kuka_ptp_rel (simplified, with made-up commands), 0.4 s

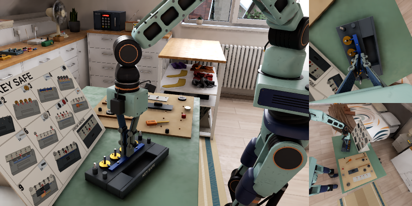R joints -62 55 -20 81 23 49 134, 411 440 61, -1 0 -100, -99 17 1, 5. Torso joints 438. Base. Camera 120 995 476, 33 -86 -40, -92 -38 5

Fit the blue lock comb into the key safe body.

PTP_REL {A1 -0.03, A2 0.23, A3 0.01, A4 -0.18, A5 0.02, A6 -0.05, A7 0.05}
GRIP(14.7)
